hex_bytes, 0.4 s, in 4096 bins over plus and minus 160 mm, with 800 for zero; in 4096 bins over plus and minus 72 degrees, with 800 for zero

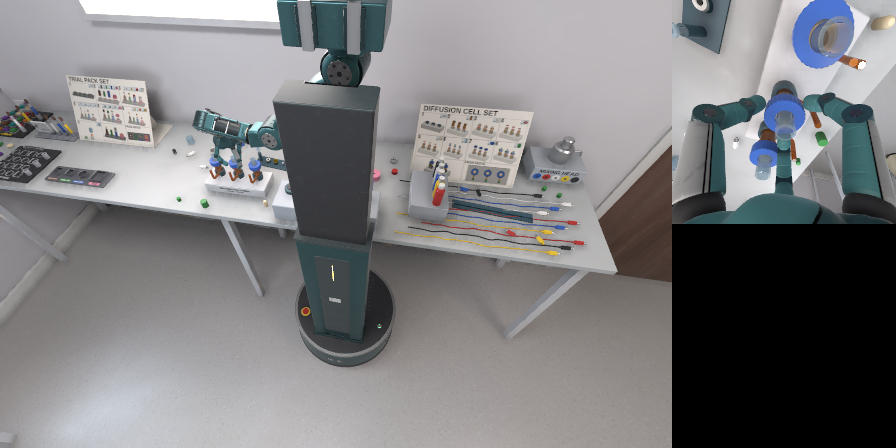R -442 859 1012, 0 100 -1, -34 -1 -94, 51, tips 0 -33 152, 30 17 152, -29 17 153. Base. Camera 986, -3 79 62, 100 3 0

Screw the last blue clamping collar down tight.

8027F97FD8008052FAA598007F1801800800800800800800800800800
